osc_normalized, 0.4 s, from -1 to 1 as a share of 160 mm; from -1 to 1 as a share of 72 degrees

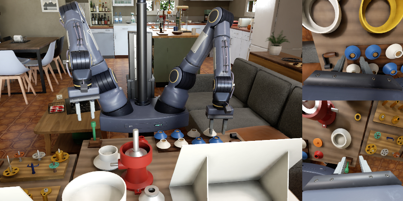R 362 -260 203, 0 0 -100, 27 -96 0, 40. L 321 308 77, 0 0 -100, -14 -99 0, 45. Base. Camera 1280 -120 614, -93 12 -36, 13 99 0

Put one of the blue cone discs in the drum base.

[0.000, 0.000, 0.000, 0.000, 0.000, 0.000, 0.26, 0.001, -0.007, -0.072, 0.000, 0.000, 0.000, 0.18, 0.000, 0.000, 0.000]
